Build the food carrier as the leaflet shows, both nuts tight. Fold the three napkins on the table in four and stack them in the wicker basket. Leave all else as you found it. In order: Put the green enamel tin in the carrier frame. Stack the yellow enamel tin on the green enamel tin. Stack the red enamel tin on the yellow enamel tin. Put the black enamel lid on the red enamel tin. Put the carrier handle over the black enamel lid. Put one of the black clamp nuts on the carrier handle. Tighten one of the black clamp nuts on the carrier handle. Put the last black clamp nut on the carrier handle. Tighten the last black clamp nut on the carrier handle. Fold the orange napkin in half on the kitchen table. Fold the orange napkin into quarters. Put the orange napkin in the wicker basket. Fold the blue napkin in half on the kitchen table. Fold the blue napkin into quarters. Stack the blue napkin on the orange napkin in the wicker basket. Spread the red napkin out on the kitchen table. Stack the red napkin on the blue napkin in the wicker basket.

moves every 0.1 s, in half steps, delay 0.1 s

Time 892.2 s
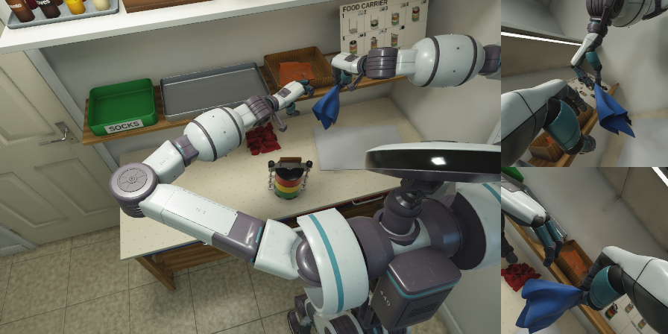C555 R578680473508594533449476582000t517541654i530557653m506563655e703632419 L544694462546578543450563441064t521484654i530399654m506399655e422664346

L499484503487480492500
L499484503484480491500
L500480500484480491500
L500478500485480493500
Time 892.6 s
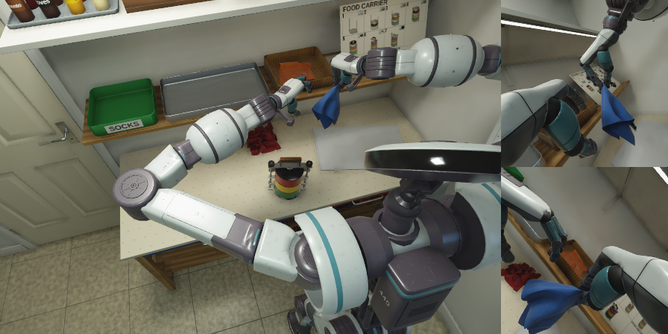C555 R578680474508594533449476582000t517541654i530557653m506563655e703632420 L544691462545579541463558427074t521489654i530395654m506395655e422672347

R500500500 L500476500485480493500
L501474502487480492500
L501472502486480490500
L500472500484480491500
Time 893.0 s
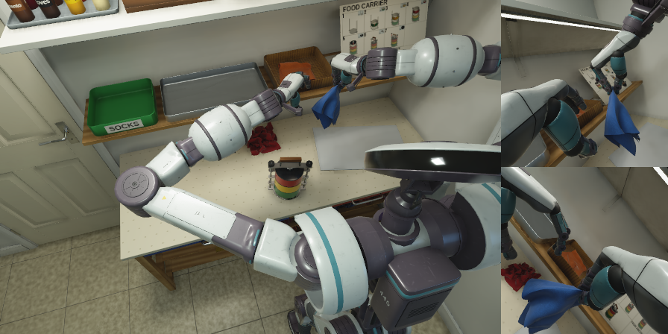C555 R578680473508594533449476582000t517541654i530557653m506563655e703632420 L544686462545581538478551417074t521490654i530395654m506395655e423672349

L500474500487484494500
L500478500490488497500
L500486500495492498500
hold
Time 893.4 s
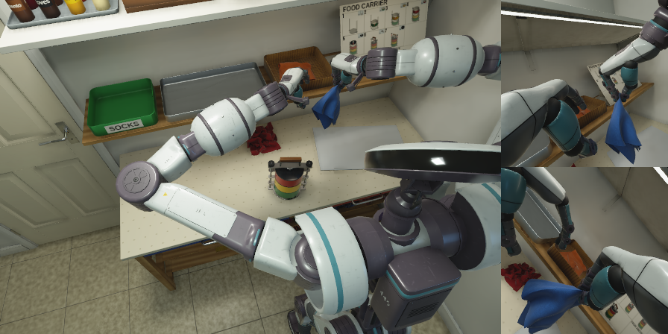C555 R578680474509594533449476582000t517541654i530557653m506563655e703632420 L544682462545582536489545411074t521490654i530395654m506395655e424669352

hold
hold
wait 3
L502504499499498496500t500501500i500498500m500498500
L506508498498494490500t500503500i500497500m500497500
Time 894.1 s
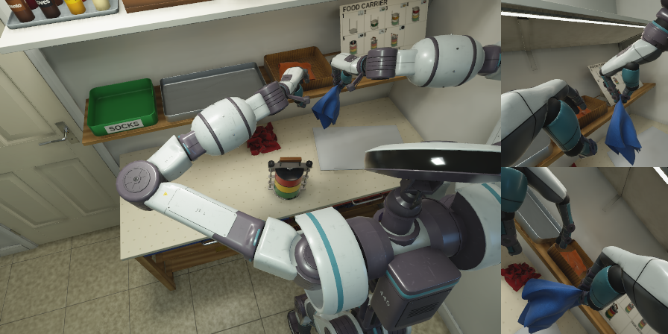C555 R578680474508594533449476582000t517541654i530557653m506563655e703632420 L544681462545582536490544411074t521490654i530395654m506395655e424669352

L509514495498490484500m500497500
L511516494497488480500
L512518493498486477500e501530502
L514518493498486477500
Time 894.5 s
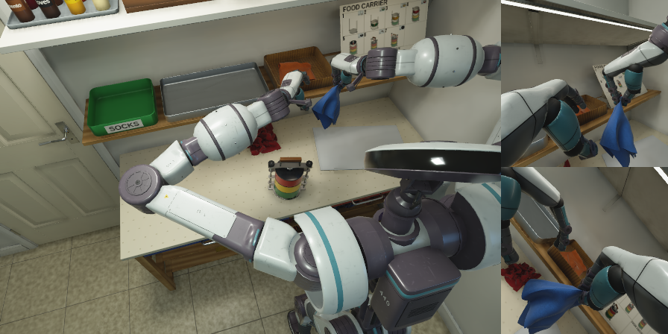C555 R578680474508594533449476582000t517541654i530557653m506563655e703632420 L546684461552577538503543410080t521492654i530392654m506392654e424674352

L514518491499486479500
L514518491499486479500
L514520493498486477500
L512520493496486478500
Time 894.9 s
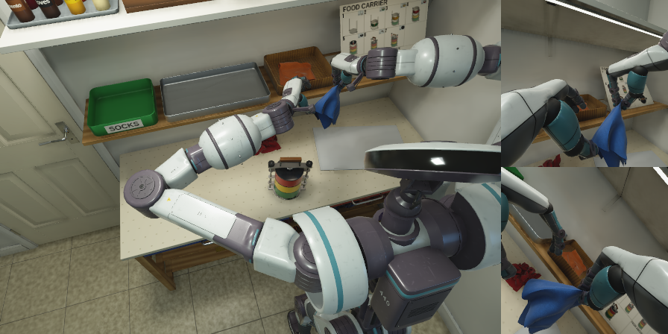C555 R578680474508594533449476582000t517541654i530557653m506563655e703632420 L549687459558569542517541410080t521492654i530392654m506392654e424681353

L514520493496486478500
L514518493498486477500
L514520493498484477500
L514520493498484477500e513542512
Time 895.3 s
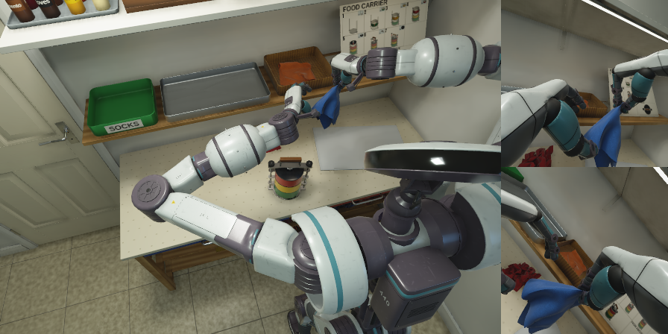C555 R578680474508594533449476582000t517541654i530557653m506563655e703632420 L552691458565559548534534412080t521492654i530392654m506392654e426691355

L514520493499486479500
L516520492497488480500
L512518493498488482500
L507510495500490487500
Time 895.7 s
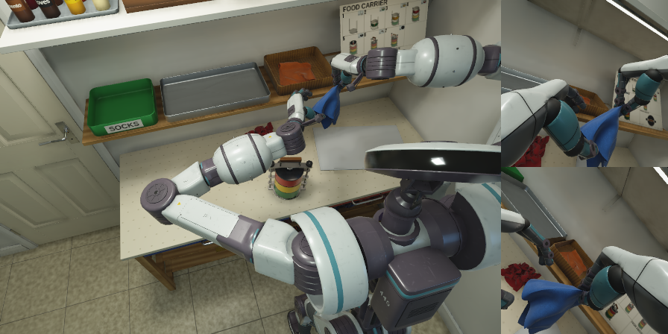C555 R578680473508594533449476582000t517541654i530557653m506563655e703632420 L555694457568550553546527416080t521492654i530392654m506392654e429700357

L506504498500496494500
L502502499
hold
hold
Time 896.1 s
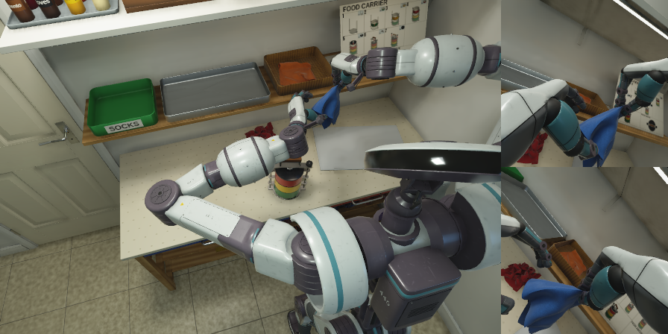C555 R578680474508594533449476582000t517541654i530557653m506563655e703632419 L556695456569546556551524418080t521492654i530392654m506392654e431704359

hold
L505502502t500497500i500503500m500503500
L509506507m500501500
L515508512t500500499i500502500m500501500
L518508515t500499500i500502500m500501500
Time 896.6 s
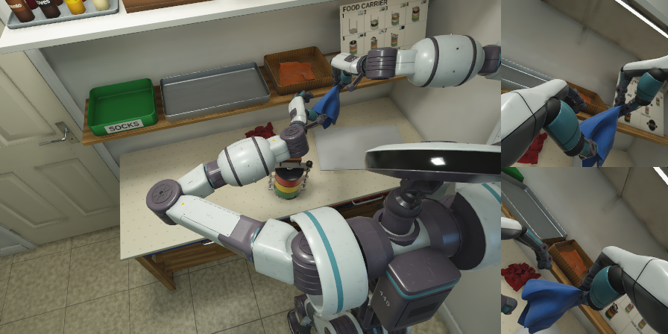C555 R578680473509594533449476582000t517541654i530557653m506563655e703632420 L557696457569546556551524418076t522490654i530394654m506393655e431705359

L520510514t500494500i499505500m500503500
L518510515t500499500i499500500m500501500e514506522
L517508511i500499500e513502519
L512504509
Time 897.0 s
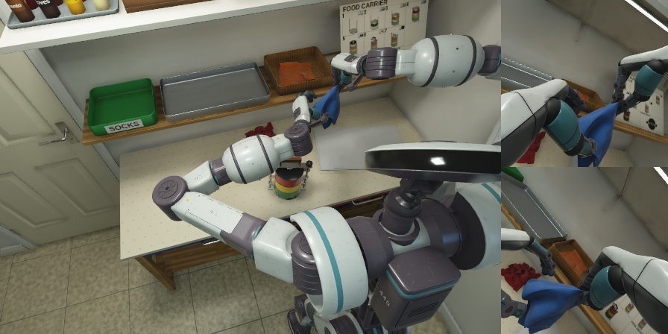C555 R578680474509594533449476582000t517541654i530557653m506563655e703632420 L561698460569546556551523417070t522487653i530398654m506395655e435707364

hold
Li500499500
hold
Lt500496500i500504500m500504500
Lt500495500i500506500m500505500
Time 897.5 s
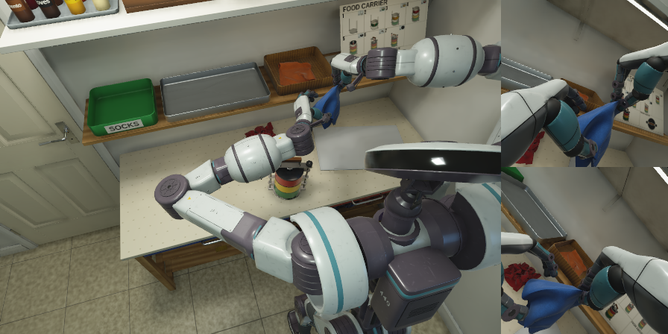C555 R578680473508594533449476582000t517541654i530557653m506563655e703632419 L562699461569546556551524417075t521490653i530395654m506394654e436707366

Lt500495500m500505500
Lt500495500i500505500m500505500
Lt500496500i500505500m500505500
Lt500496500i500505500m500505500
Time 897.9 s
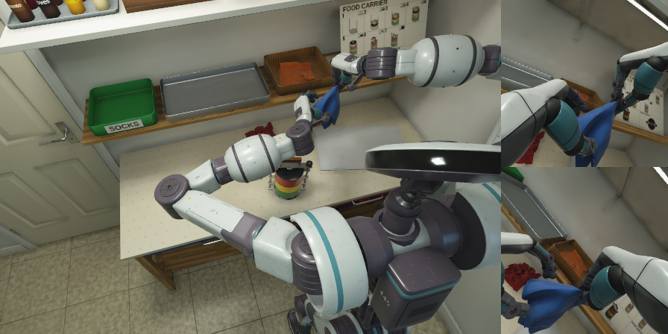C555 R578680474508594533449476582000t517541654i530557653m506563655e703632419 L562699461569546556551524417064t522484653i530401654m506400655e436707366

Lt500496500i500505500m500505500
Lt500496500i500505500m500505500
Lt500496500i500505500m500505500
Lt500496500i500505500m500505500
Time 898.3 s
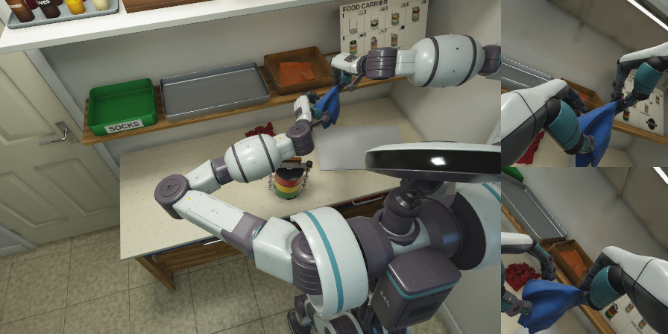C555 R578680474508594533449476582000t517541654i530557653m506563655e703632419 L562699461569546556551524417054t522480653i530406654m506405655e436707366

Lt500496500i500504500m500505500
Lt500496500i500505500m500505500
Lt500496500i500504500m500505500
Lt500496500i500504500m500505500
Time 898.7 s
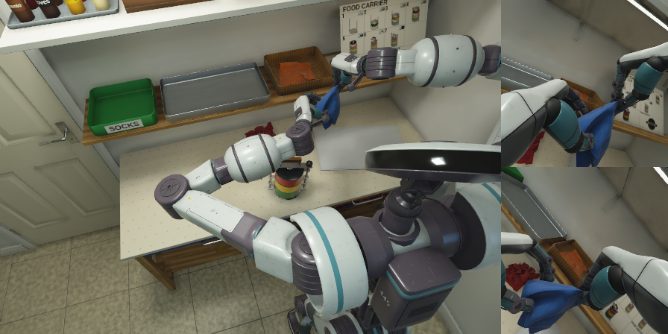C555 R578680474508594533449476582000t517541654i530557653m506563655e703632419 L562699461569546556551524417042t522475653i530413654m506412655e436707366

Lt500496500i500504500m500505500
Lt499496500i500504500m500505500
Lt499496500i500504500m500505500
Lt500495500i500505500m500505500
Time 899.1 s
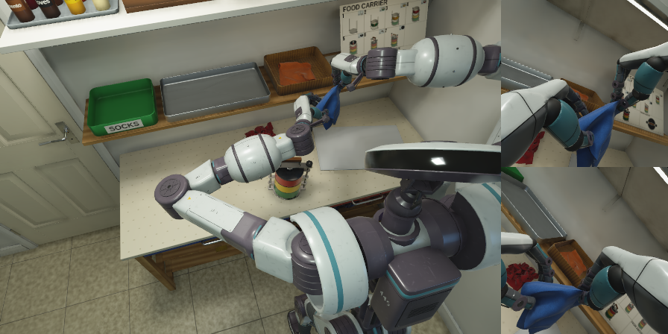C555 R578680474508594533449476582000t517541654i530557653m506563655e703632419 L562699461569546556551524417032t522471653i530418654m506418655e436707366

Lt500495500i500505500m500505500
Lt500495500i500505500m500505500
Lt500495500i500505500m500505500
Lt500495500i500505500m500505500
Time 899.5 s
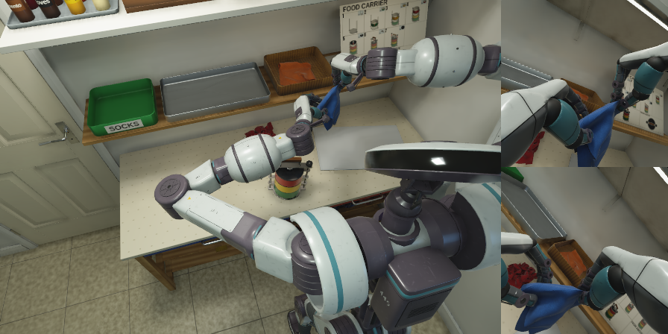C555 R578680474508594533449476582000t517541654i530557653m506563655e703632419 L562699461569546556551524417021t521465653i530424655m506424655e436707366

Lt500495500i500505500m500505500
Lt500495500i500505500m500505500
Lt500495500i500505500m500505500
Lt500495500i500505500m500506500
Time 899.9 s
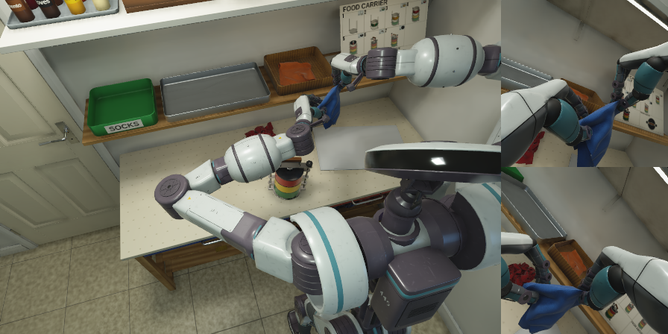C555 R578680474508594533449476582000t517541654i530557653m506563655e703632419 L562699461569546556551524417009t522460653i530429655m506431655e436707366

Lt500495500i500506500m500506500
Lt500495500i500506500m500506500
Lt500494500i500507499
Lt500496499i500504499m500502499
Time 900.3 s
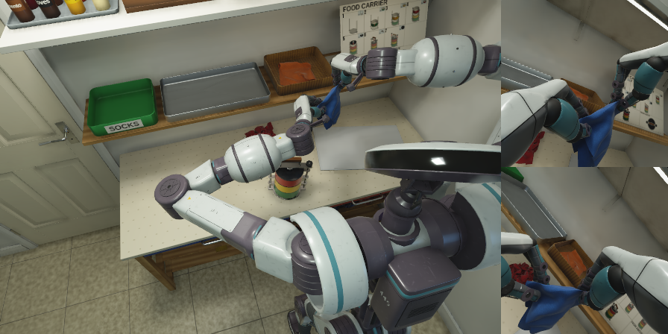C555 R578680474508594533449476582000t517541654i530557653m506563655e703632419 L562699461569546556551524417001t522456654i530434655m506436655e436707366

Lt501485496i499510496m500506497
Lt502475491i499516493m501509495
Lt503467488i499520492m501512494
hold
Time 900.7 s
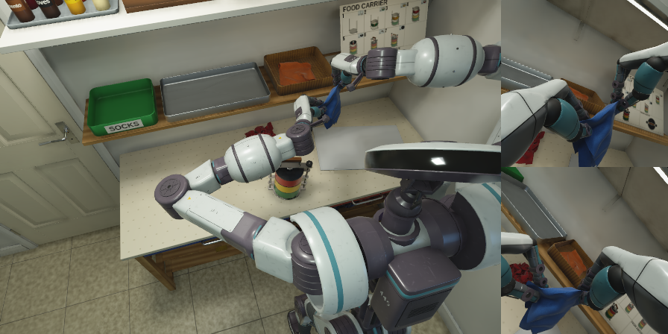C555 R578680474508594533449476582000t517541654i530557653m506563655e703632419 L562699461569546556551524417000t521458655i530437655m505437656e436707366

hold
hold
hold
hold
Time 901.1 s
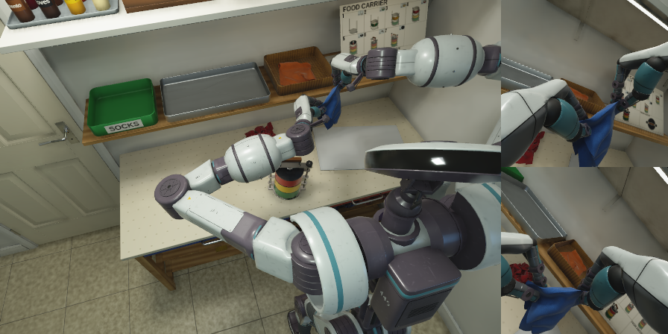C555 R578680474508594533449476582000t517541654i530557653m506563655e703632419 L562699461569546556551524417000t520457654i525437655m505437656e436707366

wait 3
R500500500499502503500 L497498503499502504500
R501500502499504504500 L493494505499506509500
R499500504500506506500 L488488507498508513500
R499502504501506508500 L486486507497510516500
R499502504500508511500 L484484508498512518500
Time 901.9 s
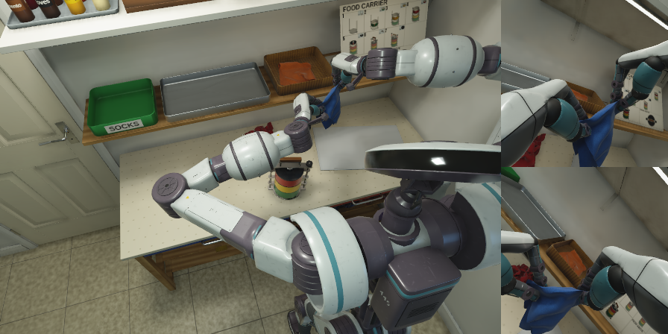C555 R578680474507594533452475584000t517541654i530557653m506563655e703632420 L561697462568550553547526416000t520457654i525437655m505437656e434704365

R500504506500508511500 L484484508498514518500
R500502506499508509500 L484480510498514518500
R499502504501508508500 L485480512496512518500
R499502504502508510500 L485480512496512518500
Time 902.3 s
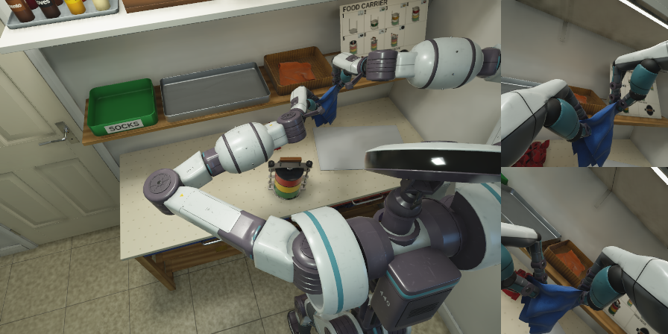C555 R578681475502595532459472587000t517541654i530557653m506563655e703634420 L557694464565560546536530411000t520457655i525437655m505437656e431694363

R502504506500508511500 L487480511498512518500e492446496
R502502506499508509500 L490478512498512518500
R499502504499508509500 L490478512499512520500
R499504504499508509500 L490478512498514518500
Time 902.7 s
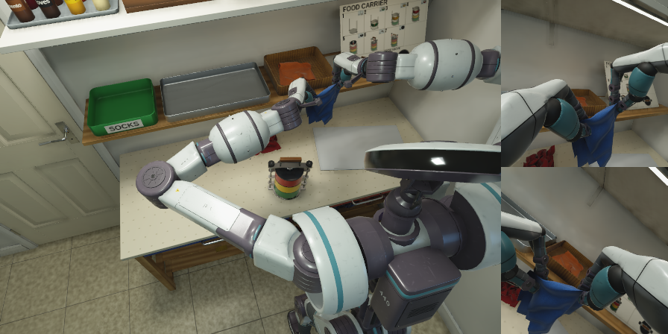C555 R578681476497595532466469589000t517541654i530557653m506563655e704636420 L555690466561569540524532408000t520457655i525437655m505437656e430683363

R500504506501508508500 L490478514496512518500
R500502506502508510500 L493478515496512518500
R499502504502508510500 L495478515498512518500
R501502504499508509500 L497480514498512518500
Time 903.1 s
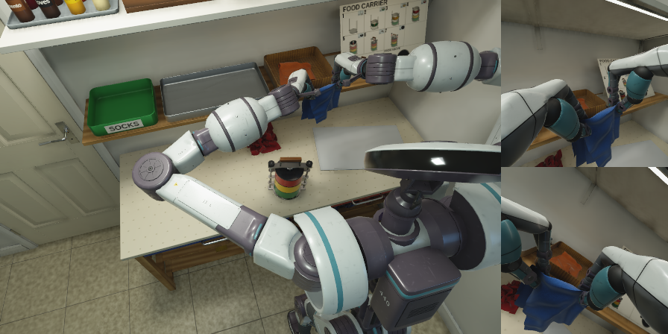C555 R577682477492594532473467591000t517541654i530557653m506563655e704638421 L552686468554578533511532406000t520457655i525437655m505437656e430674364

R499502504499508509500 L498480511498512518500
R499502504501508508500 L498482511499510515500
R499502503500506506500 L499488509498508511500
hold
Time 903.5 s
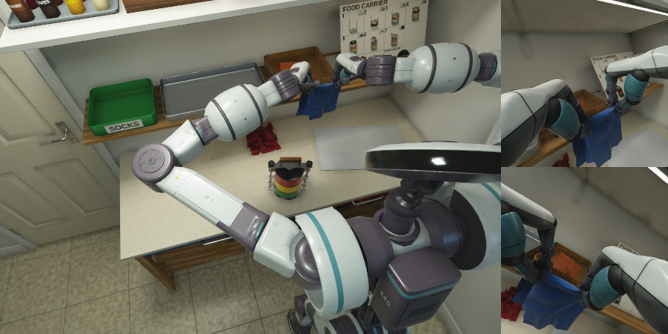C555 R577682478488594532481466592000t517541654i530557653m506563655e705639421 L552682471547584528499532405000t520457655i525437655m505437656e432667366

R500500500
hold
hold
hold
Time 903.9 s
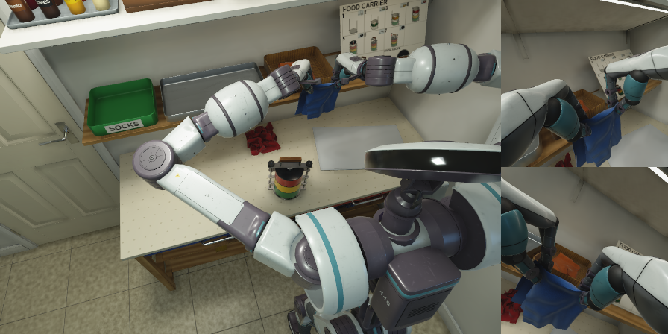C555 R577682478487594532483466592000t517541654i530557653m506563655e705639422 L552682471545586526496531405000t520457655i525437655m505437656e432666367

hold
hold
hold
hold
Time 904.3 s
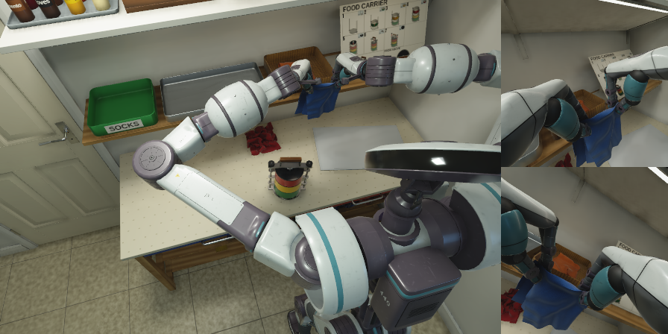C555 R577682478487594532483466592000t517541654i530557653m506563655e705639422 L552682471545585526496531405000t520457655i525437655m505437656e432666367

hold
hold
hold
hold
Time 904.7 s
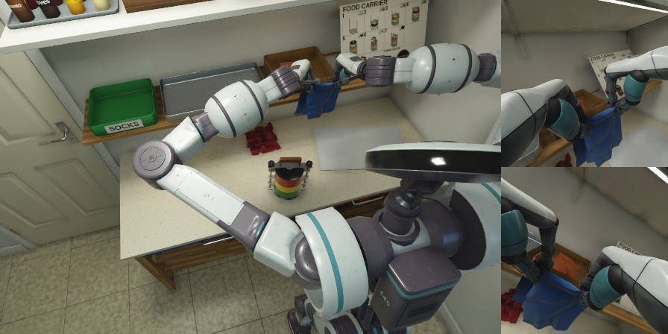C555 R577682478487594532483466592000t517541654i530557653m506563655e705639422 L551682471545585526496531405000t520457655i525437655m505437656e432666367

hold
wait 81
L500504500502498495500
L499512498503496490500e492514490
L499522496505494485500
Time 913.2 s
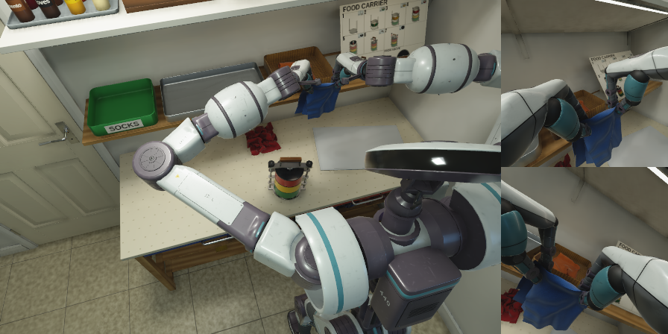C555 R577682478487594532483466592000t517541654i530557653m506563655e705639421 L552682471547584527498532405000t520457655i525437655m505437656e432667367

L500528494507492483500
L502532493507490478500
L502530495507490478500
L505530496509490478500
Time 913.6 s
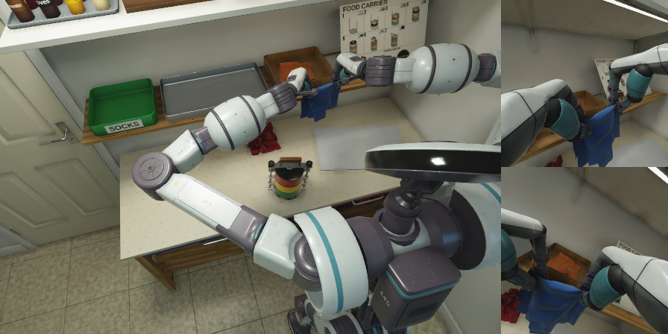C555 R577682478487594532483466592000t517541654i530557653m506563655e705639422 L552688470555576534508535407000t520457655i525437655m505437656e430675364

L507530495509490478500
L508532497507490478500
L509528497507492478500e502562493
Re499492498 L510522498507494483500e504552494
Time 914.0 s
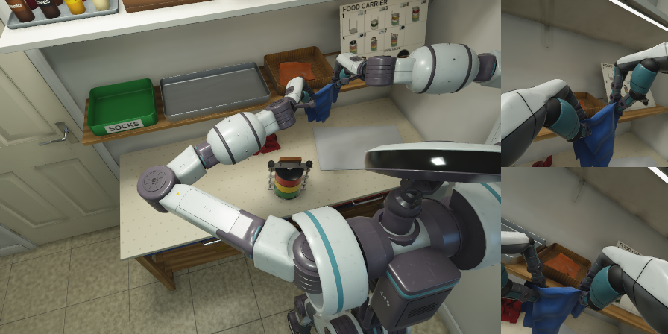C555 R577682478487594532483466592000t517541654i530557653m506563655e705639422 L553693470562566541519538410000t520457655i525437655m505437656e429689362

L506518500504494488500t504469488i503519492m502510494e505542496
L504506499504496492500t503484494i504505498m501497498e504522499
Lt501515500i502474503m500472501
Lt499533500i501455500m500458501
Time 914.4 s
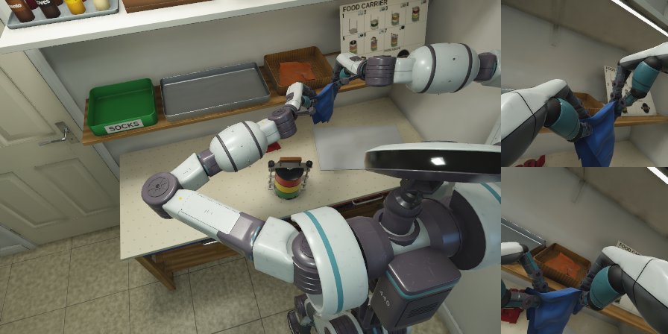C555 R577682478487594532483466592000t517541654i530557653m506563655e704638421 L555696470567558546527539412001t522456654i532436655m506434655e430697361

Lt500539501i499454499m500458499
Lt500531499i499474497m501475497
L500502500t500515498i498490498
Lt500505499
